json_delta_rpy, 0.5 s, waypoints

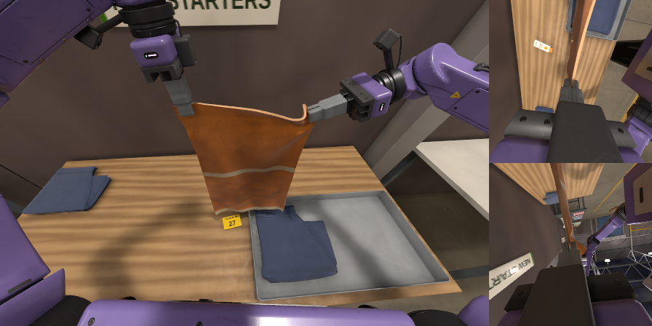R 452 -141 536, -8 92 -38, -100 -9 0, 3. L 428 129 559, 1 -9 -100, -100 -8 -1, 3. Base. Camera 130 2 736, 66 2 -75, 3 -100 0

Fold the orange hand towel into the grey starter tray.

{"right": {"position": {"x": -56.1, "y": -4.6, "z": 23.1}, "rotation": {"roll": 0.1, "pitch": -0.1, "yaw": -3.6}, "grip": 0.00}, "left": {"position": {"x": -38.8, "y": -2.4, "z": 24.1}, "rotation": {"roll": 0.0, "pitch": -0.1, "yaw": -3.8}, "grip": 0.00}, "base": {"forward": 0.1, "left": 0.0, "turn_left": 0.0}}
